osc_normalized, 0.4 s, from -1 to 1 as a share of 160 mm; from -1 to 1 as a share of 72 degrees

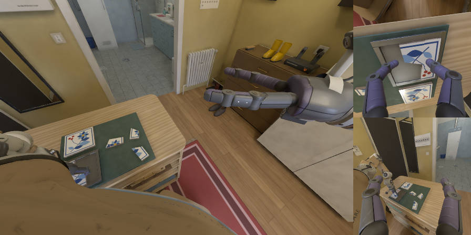R 278 49 534, 11 99 -8, 97 -12 -20, 126, tips 0 -74 146, 0 74 147. L 37 521 66, 0 19 -98, -72 68 13, 60, tips 0 39 146, 0 -38 147. Base. Camera 70 60 648, 61 23 -75, 38 -92 2

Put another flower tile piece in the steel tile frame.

[0.002, 0.001, 0.000, 0.000, 0.000, 0.000, -1.00, 0.000, 0.000, 0.000, 0.000, 0.000, 0.000, 0.363, -0.002, 0.022, -0.077, 0.004, -0.356, 0.03, 0.000, 0.000, 0.000, 0.000, 0.000, 0.000, 0.000, 0.000, 0.000]
